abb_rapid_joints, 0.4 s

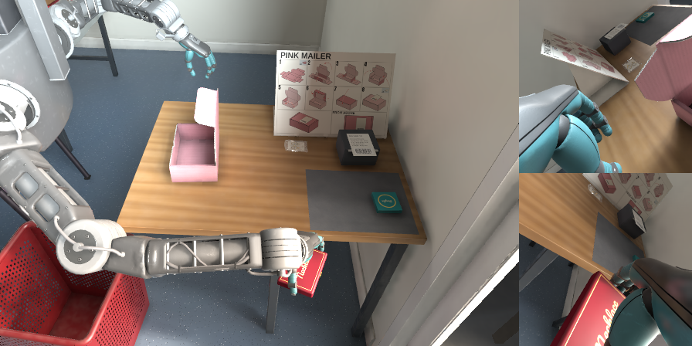R joints 53 45 -31 55 82 -72 -75, 671 -460 98, 21 -12 -97, 50 87 0, 96, tips 15 -20 119, 21 110 121, 4 109 124, -12 109 121. L joints 30 85 -29 133 67 -63 37, 447 304 187, -1 0 -100, -98 22 1, 36, tips 15 -22 124, 21 -72 126, 4 -72 125, -13 -72 122. Torso joints 295. Base. Camera 494 -910 861, 11 71 -70, 99 -12 2
T_ROB_R: MoveAbsJ [53.0,45.5,-31.5,54.6,82.2,-71.7,-74.5], vmax, fine, tool0;
T_ROB_R: g_MoveTo 96.0;
T_ROB_R: Set_thumb [15.0,-19.9,119.0];
T_ROB_R: Set_index [21.4,110.4,121.1];
T_ROB_R: Set_middle [4.4,109.0,124.0];
T_ROB_R: Set_ring [-11.8,108.6,120.7];
T_ROB_L: MoveAbsJ [29.5,85.4,-29.1,133.1,66.7,-62.8,37.2], vmax, fine, tool0;
T_ROB_L: g_MoveTo 35.7;
T_ROB_L: Set_thumb [14.6,-21.6,124.1];
T_ROB_L: Set_index [21.3,-72.3,125.6];
T_ROB_L: Set_middle [3.7,-72.2,124.8];
T_ROB_L: Set_ring [-12.7,-72.4,121.7];
Set_torso [295.2];
Set_base [0.0,0.0,0.0];

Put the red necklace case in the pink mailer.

T_ROB_R: MoveAbsJ [53.2,45.4,-31.6,54.4,82.0,-71.8,-74.5], vmax, fine, tool0;
T_ROB_R: Set_thumb [10.7,-10.0,121.3];
T_ROB_R: Set_index [21.0,98.3,124.8];
T_ROB_R: Set_middle [4.1,99.4,126.0];
T_ROB_R: Set_ring [-12.1,101.3,122.5];
T_ROB_L: MoveAbsJ [29.5,85.4,-29.1,133.0,66.7,-62.7,37.1], vmax, fine, tool0;
T_ROB_L: g_MoveTo 35.4;
T_ROB_L: Set_thumb [14.9,-20.9,124.0];
T_ROB_L: Set_middle [3.7,-72.8,124.7];
T_ROB_L: Set_ring [-12.7,-72.1,121.7];
Set_base [1.2,-0.3,0.2];
